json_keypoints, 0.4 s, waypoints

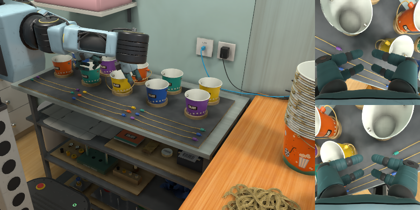R 431 -288 132, 39 6 -92, -51 -82 -27, 15, tips 19 -16 109, 19 15 109, -19 15 109, -19 -15 109. L 432 -55 132, 39 -6 -92, 51 -82 27, 15, tips 19 15 109, 19 -16 109, -19 -16 109, -19 16 109. Base. Camera -575 -1010 707, 75 44 -50, 51 -86 1
{"right": {"points": [383.6, -295.2, 242.4, 439.6, -274.1, 136.9, 421.9, -302.4, 127.6], "thumb": [18.6, -15.7, 109.2], "index": [18.6, 15.1, 109.1], "middle": [-18.6, 15.4, 108.8], "ring": [-18.6, -15.5, 108.7]}, "left": {"points": [384.4, -47.7, 242.2, 440.5, -69.3, 136.9, 422.6, -40.6, 127.3], "thumb": [18.6, 15.3, 109.3], "index": [18.6, -16.0, 109.0], "middle": [-18.6, -15.8, 108.9], "ring": [-18.6, 16.1, 109.0]}, "base": [0.0, 0.0, 0.000]}

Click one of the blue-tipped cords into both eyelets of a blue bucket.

{"right": {"points": [341.2, -291.8, 237.9, 369.3, -265.7, 122.9, 374.8, -299.7, 121.7], "thumb": [18.6, -15.8, 109.4], "index": [18.6, 15.2, 109.4], "middle": [-18.6, 15.8, 109.0], "ring": [-18.6, -16.2, 108.9]}, "left": {"points": [341.2, -52.4, 238.2, 369.4, -78.2, 123.1, 374.8, -43.4, 122.0], "thumb": [18.6, 15.2, 109.2], "index": [18.6, -16.0, 108.9], "middle": [-18.6, -15.8, 108.7], "ring": [-18.6, 15.9, 108.9]}, "base": [0.0, -0.1, 0.000]}
